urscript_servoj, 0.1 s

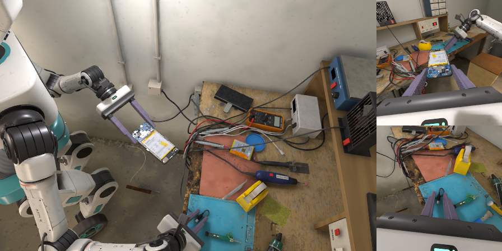R joints -24 34 61 102 -105 83 -46, 345 -587 784, 69 13 -71, 19 -98 0, 24. L joints 21 -8 -52 112 -148 66 -13, 338 -258 877, 19 -89 -41, -98 -21 1, 76. Torso joints 263. Camera 154 -689 1677, 35 39 -85, 80 -60 6
servoj([-0.4108, 0.6014, 1.0632, 1.7761, -1.8367, 1.4555, -0.7966]) # right
rq_move(207) # right
servoj([0.3592, -0.1373, -0.9110, 1.9523, -2.5883, 1.1494, -0.2342]) # left
rq_move(103) # left
set_torso([0.263])

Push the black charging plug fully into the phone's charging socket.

servoj([-0.4105, 0.6011, 1.0602, 1.7743, -1.8391, 1.4551, -0.7964]) # right
rq_move(255) # right
servoj([0.3579, -0.1363, -0.9107, 1.9527, -2.5871, 1.1454, -0.2357]) # left
rq_move(123) # left
